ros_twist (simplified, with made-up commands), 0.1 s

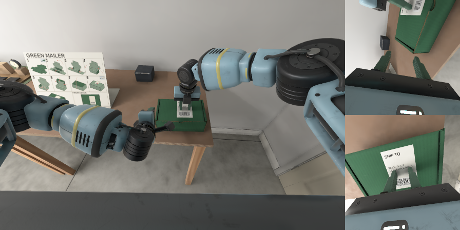R 583 -56 95, 10 0 -99, -1 -100 0, 30. L 484 91 135, 87 -2 -49, -49 0 -87, 60. Base. Camera 131 1 546, 66 1 -75, 1 -100 0

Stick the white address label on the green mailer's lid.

right_twist: {linear: {x: 0.000, y: 0.001, z: 0.040}, angular: {x: 0.00, y: 0.00, z: 0.00}}
right_gripper: {position: 0.030}
left_twist: {linear: {x: 0.005, y: 0.144, z: 0.014}, angular: {x: -0.02, y: 0.27, z: -0.01}}
left_gripper: {position: 0.060}
cmd_vel: {linear: {x: 0.000, y: 0.000}, angular: {z: 0.00}}
